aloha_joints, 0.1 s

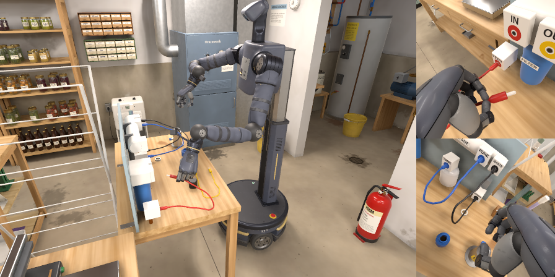R joints 71 29 -83 120 40 -80 80, 469 5 271, -3 13 -99, 97 23 0, 8, tips 18 30 106, 18 64 108, 6 43 74, -10 41 66, -21 40 60. L joints 16 18 17 87 -5 -75 67, 561 496 123, 34 -18 -92, -22 -97 11, 0, tips 18 -37 106, 20 -52 109, 6 -44 65, -9 -40 58, -21 -40 52. Torso joints 792. Base. Camera 595 1389 766, -16 -88 -45, -98 19 -1
[0.273, 0.322, 0.298, 1.511, -0.081, -1.307, 1.174, 0.00, 0.018, -0.037, 0.106, 0.020, -0.052, 0.109, 0.006, -0.044, 0.065, -0.009, -0.040, 0.058, -0.021, -0.040, 0.052, 1.232, 0.506, -1.448, 2.092, 0.694, -1.402, 1.390, 0.08, 0.018, 0.030, 0.106, 0.018, 0.064, 0.108, 0.006, 0.043, 0.074, -0.010, 0.041, 0.066, -0.021, 0.040, 0.060, 0.792, 0.000, 0.000, 0.000]

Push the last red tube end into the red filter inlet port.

[0.361, 0.289, 0.289, 1.504, -0.296, -1.400, 1.354, 0.00, 0.020, -0.057, 0.093, 0.024, -0.033, 0.094, 0.006, -0.045, 0.063, -0.010, -0.041, 0.057, -0.021, -0.041, 0.051, 1.232, 0.506, -1.448, 2.092, 0.694, -1.402, 1.390, 0.09, 0.018, 0.030, 0.106, 0.018, 0.063, 0.108, 0.007, 0.043, 0.074, -0.010, 0.041, 0.065, -0.021, 0.040, 0.060, 0.792, 0.000, 0.000, 0.000]
